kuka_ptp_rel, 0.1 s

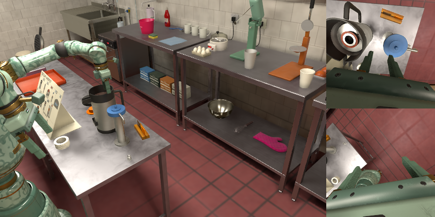R joints 115 56 -79 94 -127 122 -16, 513 -318 458, 32 9 -94, 24 -97 -1, 110. L joints 107 46 -93 85 -124 117 31, 535 293 315, 3 2 -100, 52 -85 -1, 40. Torso joints 369. Base. Camera 927 -918 925, -8 85 -52, 100 5 -6

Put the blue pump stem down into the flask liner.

L: PTP_REL {A1 -0.70, A2 -3.14, A3 -0.10, A4 -4.29, A5 0.47, A6 -0.07, A7 -0.64}
